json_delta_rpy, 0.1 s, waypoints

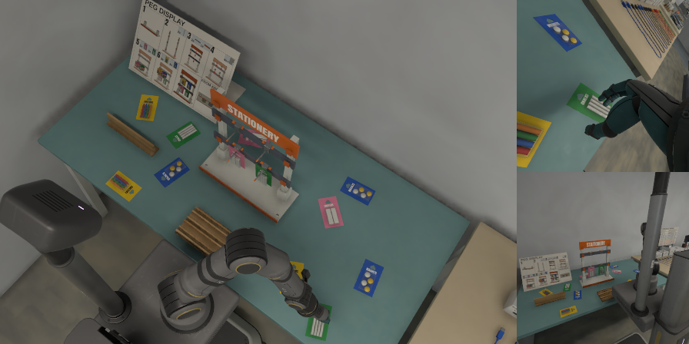R 286 -288 830, 0 24 -97, 19 -95 -23, 48, tips 12 9 105, 20 70 105, 5 69 105. Base. Camera -96 -290 2453, 37 23 -90, 59 -80 4

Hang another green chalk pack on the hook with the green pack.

{"arm": {"position": {"x": -3.9, "y": -28.2, "z": -5.4}, "rotation": {"roll": -9.6, "pitch": 3.1, "yaw": 7.4}, "thumb": {"thumb_x": 0.1, "thumb_y": -0.5, "thumb_z": 0.0}, "index": {"index_x": 0.0, "index_y": 0.7, "index_z": 0.0}, "middle": {"middle_x": 0.0, "middle_y": 0.1, "middle_z": 0.0}}, "base": {"forward": -0.5, "left": 0.9, "turn_left": 0.0}}
